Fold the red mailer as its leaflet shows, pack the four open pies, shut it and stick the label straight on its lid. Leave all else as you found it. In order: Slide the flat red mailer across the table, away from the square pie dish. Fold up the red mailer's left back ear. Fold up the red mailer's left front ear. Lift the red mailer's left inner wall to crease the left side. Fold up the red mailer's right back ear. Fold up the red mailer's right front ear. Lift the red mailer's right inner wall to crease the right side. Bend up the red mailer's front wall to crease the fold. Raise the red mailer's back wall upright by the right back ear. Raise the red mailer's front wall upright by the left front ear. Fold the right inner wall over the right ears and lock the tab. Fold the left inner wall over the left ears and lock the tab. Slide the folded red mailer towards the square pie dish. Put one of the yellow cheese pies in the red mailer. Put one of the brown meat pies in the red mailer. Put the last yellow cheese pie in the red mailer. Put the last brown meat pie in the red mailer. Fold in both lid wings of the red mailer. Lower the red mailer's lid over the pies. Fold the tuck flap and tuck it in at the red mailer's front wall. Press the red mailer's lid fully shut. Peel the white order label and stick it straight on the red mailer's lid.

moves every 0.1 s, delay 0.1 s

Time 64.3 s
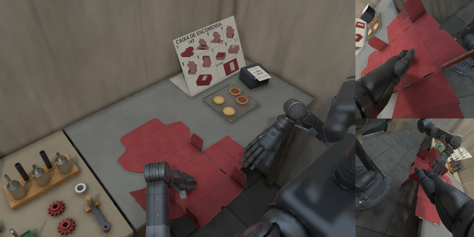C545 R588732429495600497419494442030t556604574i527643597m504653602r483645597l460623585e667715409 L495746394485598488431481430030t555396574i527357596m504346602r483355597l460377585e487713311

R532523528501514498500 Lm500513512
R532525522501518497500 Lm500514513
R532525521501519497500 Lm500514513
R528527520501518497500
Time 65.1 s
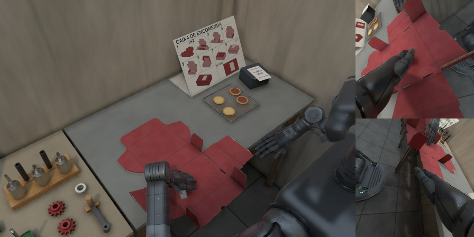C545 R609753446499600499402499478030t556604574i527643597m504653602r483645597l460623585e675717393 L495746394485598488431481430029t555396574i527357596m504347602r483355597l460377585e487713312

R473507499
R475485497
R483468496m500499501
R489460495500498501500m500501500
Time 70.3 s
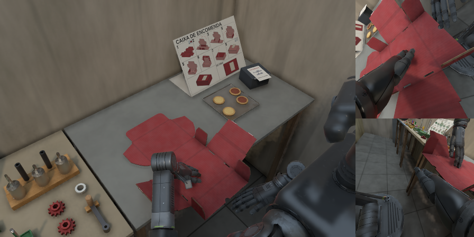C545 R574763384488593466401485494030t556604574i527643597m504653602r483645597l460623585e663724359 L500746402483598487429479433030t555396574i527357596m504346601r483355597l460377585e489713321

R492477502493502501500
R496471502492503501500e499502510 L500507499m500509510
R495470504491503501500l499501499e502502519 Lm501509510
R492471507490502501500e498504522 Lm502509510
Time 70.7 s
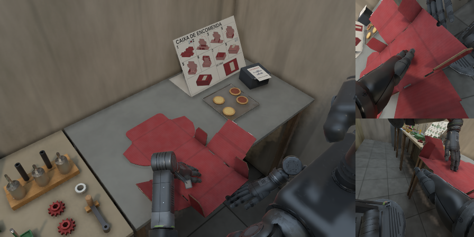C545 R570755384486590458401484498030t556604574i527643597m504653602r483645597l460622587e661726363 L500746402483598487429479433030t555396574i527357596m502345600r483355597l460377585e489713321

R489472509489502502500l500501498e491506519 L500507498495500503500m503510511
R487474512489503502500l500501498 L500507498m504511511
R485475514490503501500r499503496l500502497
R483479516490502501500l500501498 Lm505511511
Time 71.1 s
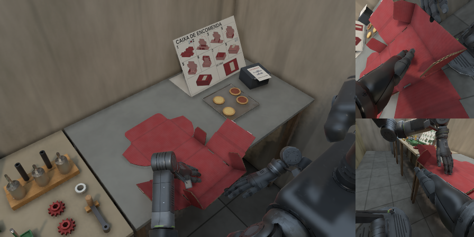C545 R567744387483582446402483504030t556604574i527643597m504653602r483643599l460622586e657728370 L500746403483598487429479433030t555396574i527357596m502345600r483355597l460377585e489713321

R482482518490502502500r499503496l500501499 Lm505512512
R483488518492502503500r499503497 Lm506512512
R486494516496501503500r499504496l499500500
R494495508l499501498 Lm507512513
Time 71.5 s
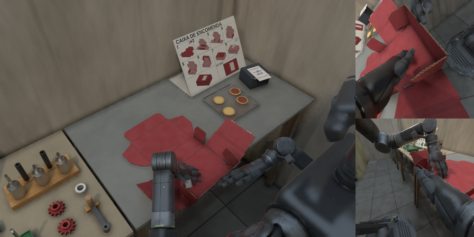C545 R561738392480575437402481508030t556604574i527643597m504653602r483644599l461622586e650730377 L500746403483598487429479432030t555396574i527357596m502346600r483355597l460377585e489713321

R501493500 Lm507513513
R509485494l499502498
R514477493r499504495l499502498e508498494 Lm507513512
R516465499500500501500 Lm507513513
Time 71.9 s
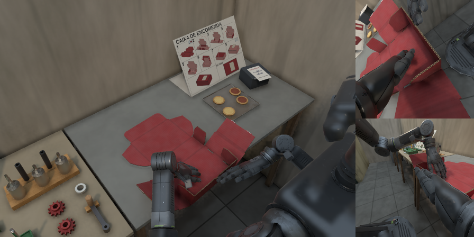C545 R562734392480575437402480508030t556604574i527643597m504653602r482646597l460622586e651730376 L500746403483598487429479432030t555396574i527357596m503346601r483355597l460377585e489713321

R515457506r500499500 Lm507513513
R510466508r501497503
R504484504l500499501 Lm507514513
hold
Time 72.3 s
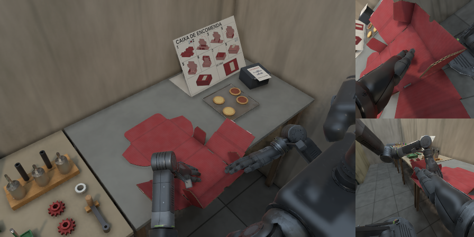C545 R567721393479575437403479508030t556604574i527643597m504653602r482646596l460624584e652730382 L500746403483598487430479432030t555396574i527357596m504346601r483355597l460377585e489713321

Lm507514513
Lm507514513
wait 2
R500499500 Lm507514514
hold
Lm507515514
Lm507514513
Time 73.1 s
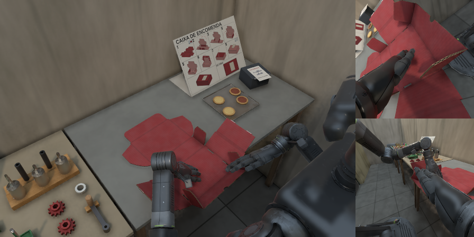C545 R567720393479574437402479508030t556604574i527643597m504653602r483645597l460623585e652730381 L500746403484598487430479432030t555396574i527357596m504346602r483355597l460377585e489713321

hold
Lm507515513
R496499508 L500508495
R489497526e483502523 L499510494
R481495544e474501538 L498512494
R477494553e470498545 Lm506515514
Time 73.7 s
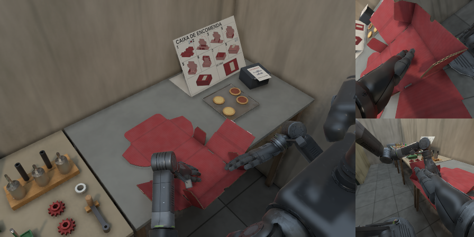C545 R565720399479575437402479508030t556604574i527643597m504653602r483645597l460623585e647730389 L500746403484598488430480432030t555396574i527357596m505346601r483355597l460377585e489713321

R476494554e471494545
R478494553e472491542
R478494551499501499500
R477495549497501498500 Lm504516516
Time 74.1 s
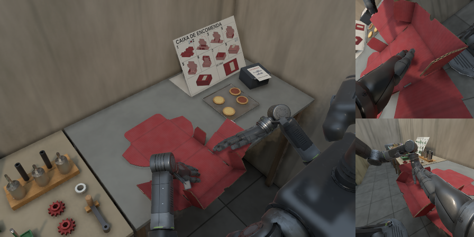C545 R556718420479574436402480508030t556604574i527643597m504653602r483645597l460623585e635727407 L499747403484598488429481432030t555396574i527357596m506345600r483355597l460377585e489713320

R475496543494502496500 Lm504517517
R473496539489502493500
R472496535485503491500 Lm503518517
R471497535483503490500 L500509495
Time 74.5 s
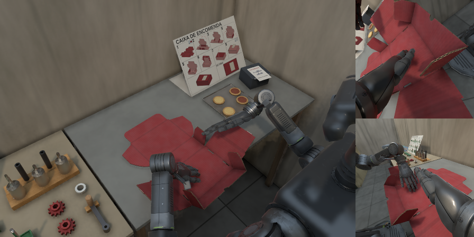C545 R546716436483568428401488512030t556604574i527643597m504653602r483645597l460623585e623719420 L499747403485598488429481432030t555396574i527357596m506345600r483355597l460377585e489713320

R471498535484503490500
R470498536484503490500 Lm503518517
R471503533486503491500 Lm502518517
R475517528490503493500 Lm502519517
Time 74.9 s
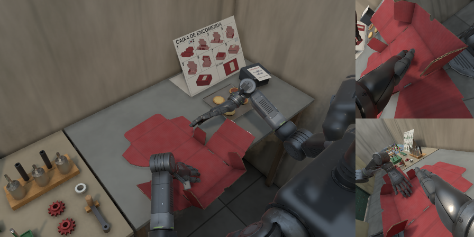C545 R535714450488551415401504516030t556604574i527643597m504653602r483645597l460623585e609708431 L499747403485598488429481432030t555396574i527357596m506345601r483355597l460377585e489713320

R481531521495502496500
R486540517e482478512
R488541514e480475512 Lm502520518
R493528509e485480508 Lm502520518
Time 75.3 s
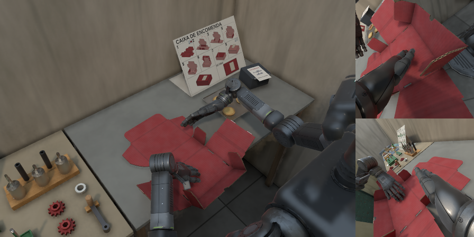C545 R527726458489545412402511517030t556604574i527643597m504653602r483645597l460623585e601698437 L499747403485598489429481432030t555396574i527357596m505346601r483355597l460377585e489714320

R497513503e492491503
Lm501520518
hold
R500499499
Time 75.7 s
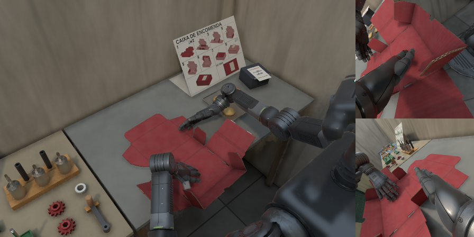C545 R526731460489546412402510518030t556604574i527643597m504653602r483645597l460623585e599695437 L499747403485598489429481432030t555396574i527357596m505346601r483355597l460377585e489714320

R503499497 Lm502521518
R508499491 Lm502521518
R513498486502499502500
R515496485505496504500
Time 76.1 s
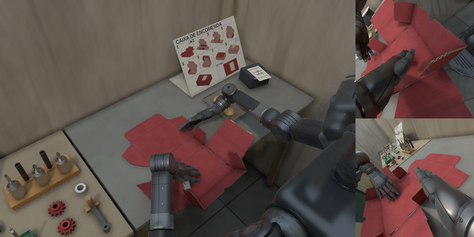C545 R528731458489546412402510518030t556604574i527643597m504653602r483645597l460623585e603702435 L499747403485598489429481433030t555396574i527357596m505346601r483355597l460377585e489714320

R515495486509494507500
R514495486511493508500 Lm502521518
R514496486512492509500
R514497487512491509500l501499501
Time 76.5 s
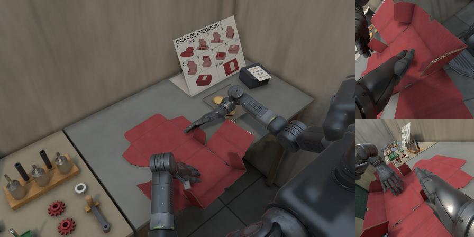C545 R534730452491556418401499511030t556604574i527643597m504653602r483645597l459623584e611709431 L499747403485598489429481433030t555396574i527357596m504347602r483355597l460377585e489714320

R514499486512491509500l502499501
R515501485512491509500l502499502
R516503485512491509500l502499502 Lm499521518
R516506485511491509500
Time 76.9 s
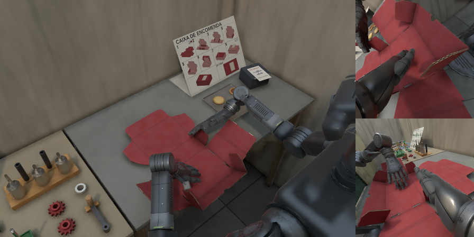C545 R539730448492569428401486497030t556604574i527643597m504653602r483645597l459625582e617713427 L499747403485598489428481433029t555396574i527357596m508347602r483355597l460377585e489713320

R513507487509493508500l502497504
Lm496520518
R503503496501498501500l502496505 Lm496520518
Rl503495507 Lm495520518
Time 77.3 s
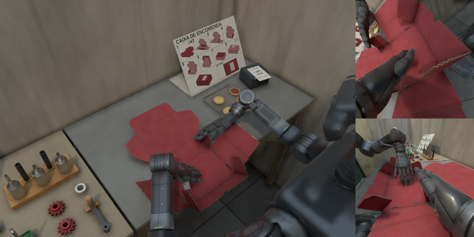C545 R543732444490576435403477488030t556604574i527643597m504653602r483645597l459626581e621716425 L500746402485598489428482434029t555396574i527357596m510347602r483355597l460377585e489713320

Rl503494508
R501502498 Lm494520518
R506504491501501500500 Lm493520518
R511506484502502501500
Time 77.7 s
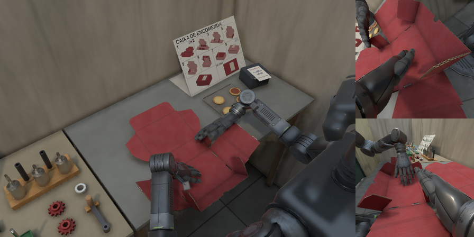C545 R543732444490576436404477488030t556604574i527643597m504653602r483645597l460625583e622716424 L500747402485598489427482434029t555396574i527357596m510347602r483355597l460377585e489713320

R515509478503502501500l502494507 Lm492520517
R516510477503502501500 Lm492519517
R516514478503500501500l500492509 Lm491519516
R514518480504498501500l499491510 Lm491519516
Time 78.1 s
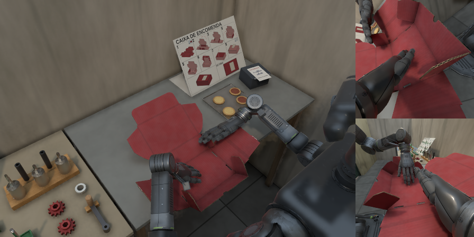C545 R548732437483580442405472489030t556604574i527643597m504653602r483645597l463626582e631722417 L500746402485598489427482434029t555396574i527357596m508347603r483355597l460377585e489713320

R513522483505495501500l499491510 Lm490519516
R511524486505495501500l496490511 Lm490519516
R507521491502497500500l495490511
Rl493490510
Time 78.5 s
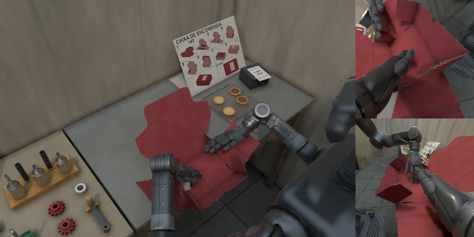C545 R553738431480584450408466480030t556604574i527643597m504653602r483645597l467624584e637725411 L500746402485598489427481434029t555396574i527357596m505347602r483355597l460377585e489713320

Rl491491508 Lm491519516
Rl490491508
Rl489492507
Rl489493506 Lm493519516
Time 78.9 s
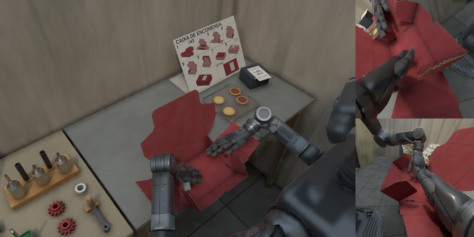C545 R553739430479585451409465478030t556604574i527643597m504653602r483645597l466622587e637725410 L500746402485598489427481434029t555396574i527357596m503347602r483355597l460377585e489713320

Rl489492506
Lm496519516
Rl489493505
Rl489494504
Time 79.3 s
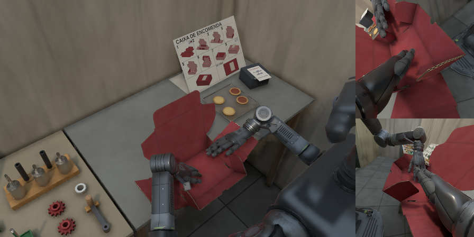C545 R553739430479585451409465478030t556604574i527643597m504653602r483645597l463621588e637725410 L500746402485598489427481434029t555396574i527357596m500347602r483355597l460377585e489713320

hold
Rl490495503
Lm499518516
Rl491495503 Lm500518516
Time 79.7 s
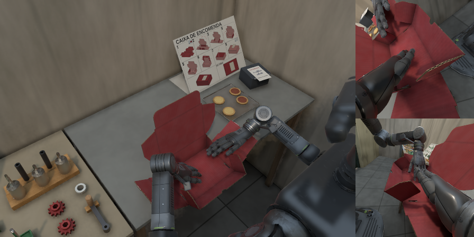C545 R553739430479585451409465478030t556604574i527643597m504653602r483645597l460621587e637725410 L500746402484598489428481434029t555396574i527357596m499347602r483355597l460377585e489713320

Rl491495503
Lm501518516
Rl492495504 Lm501518516
Lm502518516
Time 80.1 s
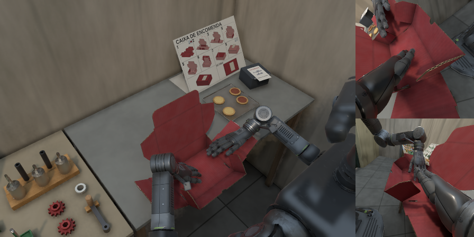C545 R553739430479585451409465478030t556604574i527643597m504653602r483645597l459623585e637725410 L500746402484598489428481433029t555396574i527357596m500347602r483355597l460377585e489713320

R500507502l493494505 Lm503518516
R503507500 Lm503518516
R505508498 Lm504518516
R506508497 Lm504518516
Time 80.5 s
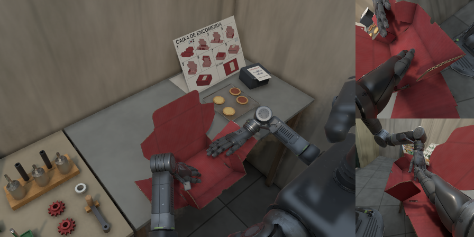C545 R554739429480585451409465478030t556604574i527643597m504653602r483645597l458623585e638725410 L500746402484598489428481433030t555396574i527357596m501347602r483355597l460377585e489713320

R505507498l495494505 Lm504518516
Rl495494505
Lm504518517
Rl496495504
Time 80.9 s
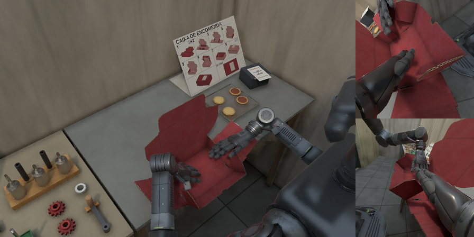C545 R556740428480584450408466479030t556604574i527643597m504653602r483645597l457621586e640725408 L500746402485598489429481433030t555396574i527357596m503347602r483355597l460377585e489713320

Rl496496503 Lm504518517
Rl496497503 Lm504518516
R499505501l497498502 L502505499m504517516
R500505500 L506498502m505517516
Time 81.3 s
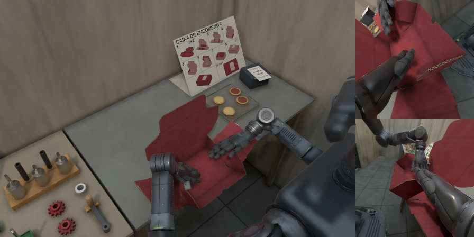C545 R556740428480584450408466479030t556604574i527643597m504653602r483645597l458621586e640725408 L499746402485598489429481432030t555396574i527357596m503346602r483355597l460377585e489713321

Rl498497503 L506486503m505518515
L504475500495501502500m505517514
Rl498498502 L502476494499503497500m503509506
Rl499498502 L501483489503505491500m499492494
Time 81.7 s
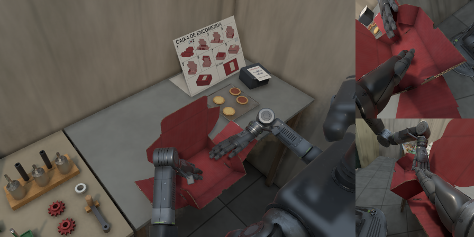C545 R556741428481584449408467480030t556604574i527643597m504653602r483645597l457620588e640725408 L501740403483597485429478434021t555396574i527357596m508364618r483355597l460377585e488712324

Rl502502499 L501492484505506486500m497485488
Rl503503497 L501493483507506485500m496486488
Rl503503497 L502493483508506485500m497492492
R500500500 L502493484508506485500m499496495
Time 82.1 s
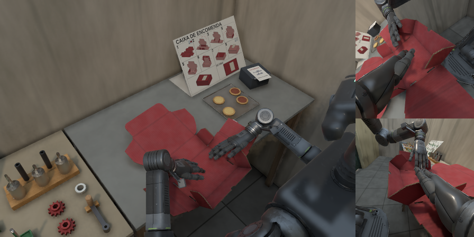C545 R556741428482584448407468481030t556604574i527643597m504653602r483645597l459622587e640725408 L502736398500600494421496439028t555396574i527357596m505350606r483355597l460377585e487713316

L502494484508506484500
L502494484507506484500e507507484
L503493484507506484500m500499499
L504493484507505485500
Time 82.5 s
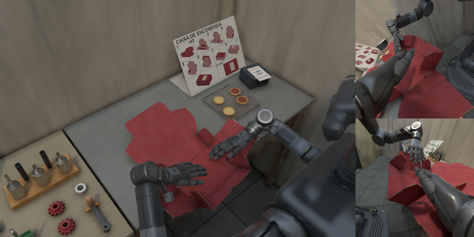C545 R556741428482584448407469481030t556604574i527643597m504653602r483645597l460623585e640725408 L504733392522598504418520446029t555396574i527357596m504347602r483355597l460377585e490715309

L507504482506504488500
L512517479503503493500
L511519484501501497500
L506509492
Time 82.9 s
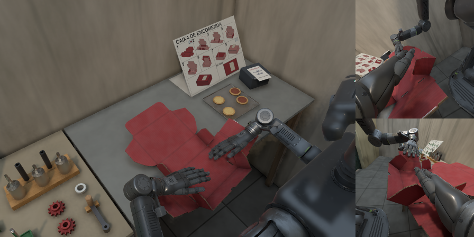C545 R556741428482584448407469481030t556604574i527643597m504653602r483645597l460623585e640725408 L508736385536593509419535452030t555396574i527357596m504347602r483355597l460377585e494718301

L501501499500500500500
hold
hold
hold
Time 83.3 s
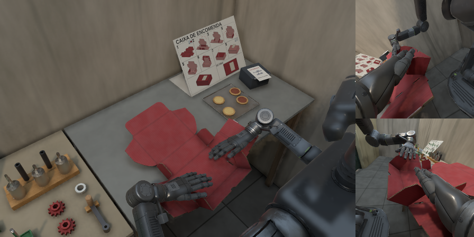C545 R556741428482584448407469481030t556604574i527643597m504653602r483645597l460623585e640725408 L508737384536593509420536452030t555396574i527357596m504347602r483355597l460377585e494718301

hold
R502499499
hold
hold
hold
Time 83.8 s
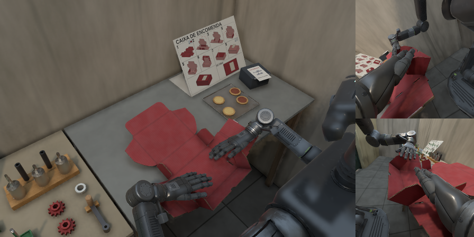C545 R556741428482584448407469481030t556604574i527643597m504653602r483645597l460623585e640725408 L508737384536593509420535452030t555396574i527357596m504347602r483355597l460377585e494718301

R494482506 L491490510
R489467512498500498500 L483483520499499502500
R483464521494502495500 L486486522496496507500
R482475526489504491500 L498497517493492512500
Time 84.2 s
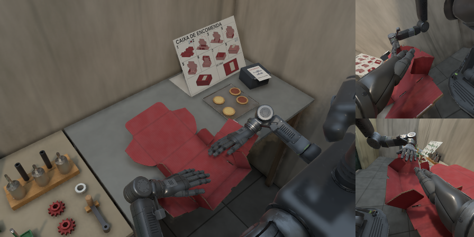C545 R553733430484583447407470482030t556604574i527643597m504653602r483645597l460623585e635723415 L504733389534594508419534451030t555396574i527357596m504347602r483355597l460377585e490716307

R481481528486505490500 L507504513491491514500
R481481528485505489500 L510504512491490515500
R480481529485505489500 L511504512492491515500
R480481530486505489500 L512503512492491515500
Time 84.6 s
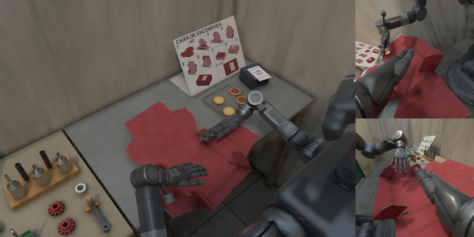C545 R546725441491573432402481493030t556604574i527643597m504653602r483645597l460623585e623715426 L506735394515599499422512439030t555396574i527357596m504347602r483355597l460377585e489715311

R479481530486505489500 L513504513492491514500
R480481528487505490500 L513504514492490515500
R487487519492503493500 L515505515492491515500
R496494507497501497500 L514505515492491514500
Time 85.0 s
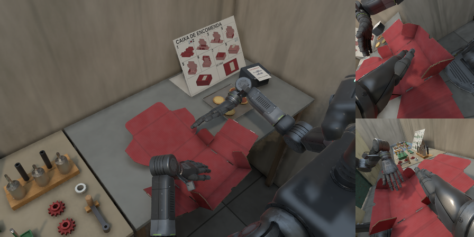C545 R538718452496560420400495501030t556604574i527643597m504653602r483645597l460623585e612705435 L510737399496599489430489429030t555396574i527357596m504347602r483355597l460377585e490715320

R501499500 L509511514494493511500
L502517512496496507500
L497520506499498503500
L496520499
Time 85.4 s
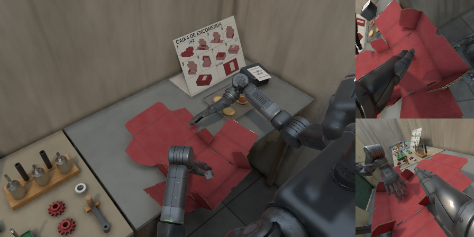C545 R538717453496559419400496501030t556604574i527643597m504653602r483645597l460623585e612704435 L512742404484597480439474425030t555396574i527357596m504347602r483355597l460377585e493715326

L494519493
R499500499 L493519491
R494508504 L491516495m499504505r499499499
R488517509 L489512500496500502500i499500500m498507510r499500500
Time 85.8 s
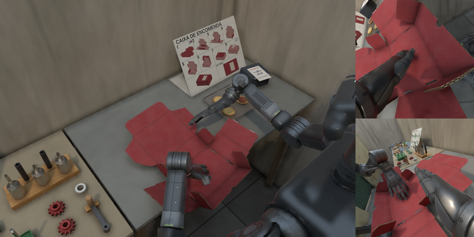C545 R537717453496559420400496502030t556604574i527643597m504653602r483645597l460623585e611704435 L510748403486598484439479424034t555396574i527355595m506340592r483353595l460377585e493716321

R484523512 L486509503i499503504m498509512
R483522512 L485508505m495510513r499502502
R488515508 L488507503m495509512r499503503
Li498502503m494511514r498503503
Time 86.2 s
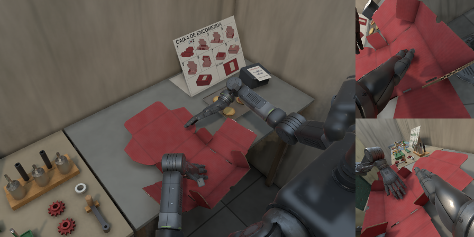C545 R532726457496559419400496501030t556604574i527643597m504653602r483645597l460623585e603698437 L506748406487598486437481425034t555396574i528355594m508339592r483352594l460377585e492715322

Li498503504m494513516r498503503
Li497503504m493515517r498504503
Li498504505m493516518r498503502
L496509496m493517518r499504503
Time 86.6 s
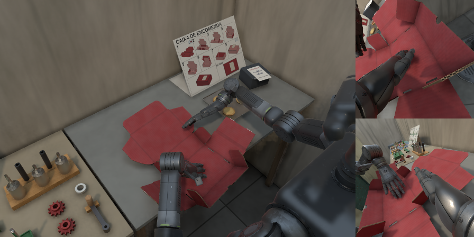C545 R532726458496559420400496501030t556604574i527643597m504653602r483645597l460623585e603698437 L506748406487598486437481425033t555396574i527356596m506341594r482355597l460377585e492715322

Lm493518519r499502500
Lm493518519r500501499
R502502498 Lm494519519r500500498
R507508494 L495511495i499502502m494520520r501501499
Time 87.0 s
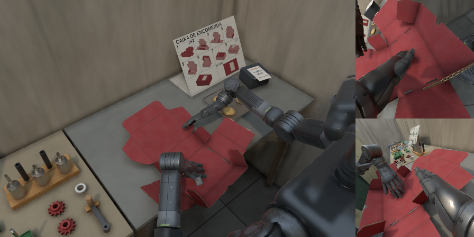C545 R532727458496559420400496501030t556604574i527643597m504653602r483645597l460623585e604698437 L506748406487598487437482425032t555396574i526357597m505342596r481356597l460377585e492715322

R512512489 L495512494m494519519
R514510486502498502500 L494512494r501502503
R514506486506496505500 L494512494m493520520r501501502
R514502487509494508500 Lm493521521r500499500
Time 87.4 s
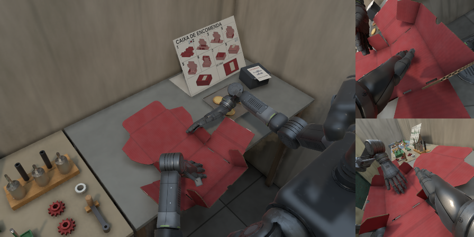C545 R537730453496562422400493499030t556604574i527643597m504653602r483645597l460623585e610706433 L506748406487598488437482424032t555396574i526356597m505342595r482356597l460377585e492715322

R514502487511492509500 Lm493522522r500500502
R513503486511491509500 Lm494524522
R513505486510491509500l500499501 L495512495i500503503m494525523r501501502
R513507486510492509500 Lm494525524r501500500
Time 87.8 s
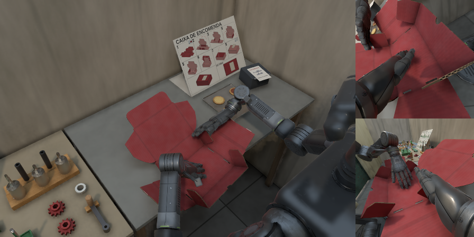C545 R542732448495573432403481486030t556604574i527643597m504653602r483645597l460625583e617711430 L506748406488598488437483424032t555396574i526357597m504342596r482355598l460377585e492715321

R511508488508493507500 L495512494491498505500m494528525r500499499
Rl501497504 Lm494527524r500500499
Rl501496504 Lm494528525r500500499
Rl500496505 Lm495529525r500501501
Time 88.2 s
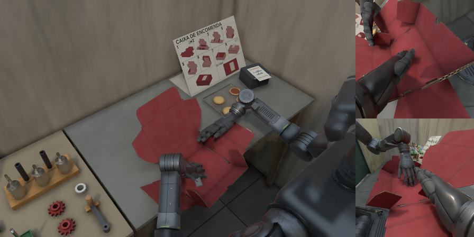C545 R545733445493578438406475479030t556604574i527643597m504653602r483645597l460625583e621714427 L506748406487598488437483424031t555396574i526357597m504342597r483355597l460377585e492715321

Rl500496505 Lm495530526
Lm495531526
R502503497500499500500l500496505 Lm495532526
R506506492502497502500 Lm495532526
